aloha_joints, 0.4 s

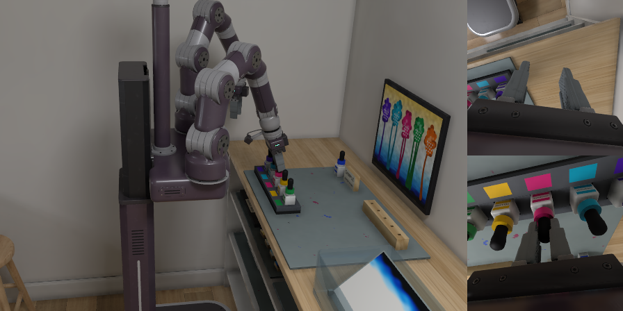R joints -47 10 47 90 -31 24 75, 362 73 110, 29 0 -96, -1 100 0, 19. L joints 45 -2 23 121 0 38 -72, 254 386 205, 0 0 -100, 45 89 0, 46. Torso joints 700. Base. Camera -152 -1610 898, 18 90 -40, 98 -18 4
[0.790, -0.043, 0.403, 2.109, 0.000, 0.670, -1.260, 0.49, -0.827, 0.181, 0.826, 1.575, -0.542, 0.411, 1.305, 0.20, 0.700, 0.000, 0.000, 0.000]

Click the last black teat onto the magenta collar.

[0.790, -0.044, 0.400, 2.107, 0.000, 0.676, -1.259, 0.49, -0.825, 0.192, 0.824, 1.576, -0.530, 0.409, 1.293, 0.00, 0.698, 0.000, 0.000, 0.000]
